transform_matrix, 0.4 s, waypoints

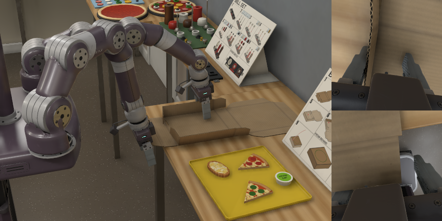R 381 32 910, 21 0 -98, 2 -100 1, 93. L 645 187 958, 15 3 -99, 0 -100 -3, 62. Base. Camera 42 -1386 1896, 24 84 -49, 96 -28 -1
right matrix: 0.978 0.016 0.209 0.381 0.017 -1.000 -0.002 0.032 0.209 0.005 -0.978 0.910; gripper: 0.093
left matrix: 0.989 0.002 0.150 0.645 -0.003 -0.999 0.033 0.187 0.150 -0.033 -0.988 0.958; gripper: 0.062
base: 0.000 0.000 0.000

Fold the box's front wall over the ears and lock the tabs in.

right matrix: 0.979 -0.002 0.205 0.408 -0.001 -1.000 -0.003 0.034 0.205 0.003 -0.979 0.943; gripper: 0.094
left matrix: 0.991 -0.001 0.135 0.641 -0.008 -0.999 0.050 0.186 0.135 -0.050 -0.990 0.945
